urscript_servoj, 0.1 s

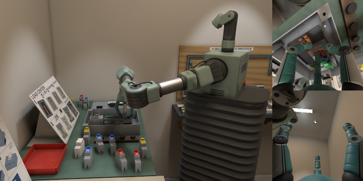R joints -19 20 -11 136 -151 -77 -24, 203 -204 345, -1 15 99, 90 -43 8, 142, tips 0 -82 147, 71 41 147, -71 41 147. L joints 68 55 -67 108 -142 119 136, 466 311 91, 3 0 -100, -61 79 -1, 31, tips 0 25 146, 22 -13 147, -19 -10 143. Torso joints 387. Base. Camera -260 1302 604, 53 -80 -29, -84 -55 1
servoj([-0.3352, 0.3559, -0.1849, 2.3729, -2.6323, -1.3526, -0.4184]) # right
rq_move(0) # right
set_thumb([0.000, -0.082, 0.147]) # right
set_index([0.071, 0.041, 0.147]) # right
set_middle([-0.071, 0.041, 0.147]) # right
servoj([1.1848, 0.9686, -1.1746, 1.8879, -2.4836, 2.0846, 2.3787]) # left
rq_move(199) # left
set_thumb([0.000, 0.025, 0.146]) # left
set_index([0.022, -0.013, 0.147]) # left
set_middle([-0.019, -0.010, 0.143]) # left
set_torso([0.387])
set_base([0.000, 0.000, 0.0000])

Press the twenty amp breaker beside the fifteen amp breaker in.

servoj([-0.3315, 0.3546, -0.1860, 2.3726, -2.6346, -1.3470, -0.4201]) # right
servoj([1.1622, 0.9622, -1.1820, 1.8655, -2.4797, 2.0693, 2.3719]) # left
rq_move(192) # left
set_middle([-0.023, -0.013, 0.147]) # left
set_base([0.000, 0.000, 0.0002])
